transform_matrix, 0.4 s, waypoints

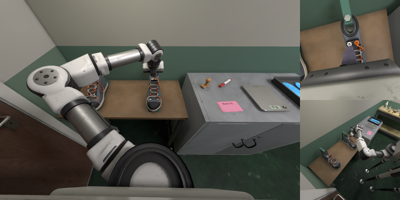R 783 -9 201, 44 0 -90, 1 -100 0, 0. Base. Camera 246 1 601, 63 1 -77, 1 -100 0
matrix: 0.900 0.012 0.437 0.783 0.013 -1.000 0.001 -0.009 0.437 0.005 -0.900 0.201; gripper: 0.000
base: 0.000 0.000 0.000

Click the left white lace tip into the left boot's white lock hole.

matrix: 0.900 0.012 0.435 0.790 0.013 -1.000 0.001 -0.009 0.435 0.004 -0.900 0.185
